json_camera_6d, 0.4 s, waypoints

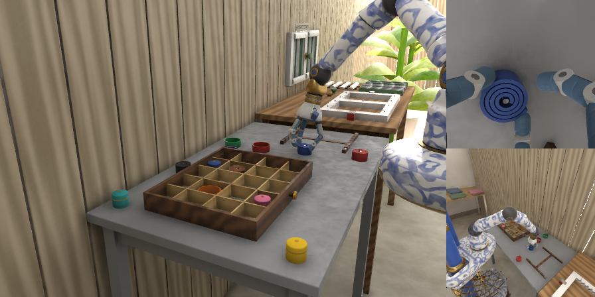R 278 -15 1336, -21 96 20, -82 -29 49, 50, tips 0 -36 146, 23 13 144, -30 20 146. Base. Camera 458, -2 -95 -32
{"arm": {"position": [0.278, -0.015, 1.336], "rotation": [-0.524, 0.064, -0.849, -0.824, -0.288, 0.487], "gripper": 0.050, "thumb": [0.000, -0.036, 0.146], "index": [0.023, 0.013, 0.144], "middle": [-0.030, 0.020, 0.146]}, "base": [0.000, 0.000, 0.000]}

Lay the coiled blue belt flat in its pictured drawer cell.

{"arm": {"position": [0.270, -0.065, 1.307], "rotation": [-0.533, 0.069, -0.843, -0.820, -0.286, 0.495], "gripper": 0.037, "thumb": [0.000, -0.031, 0.145], "index": [0.025, 0.014, 0.145], "middle": [-0.027, 0.012, 0.145]}, "base": [0.000, 0.000, 0.000]}
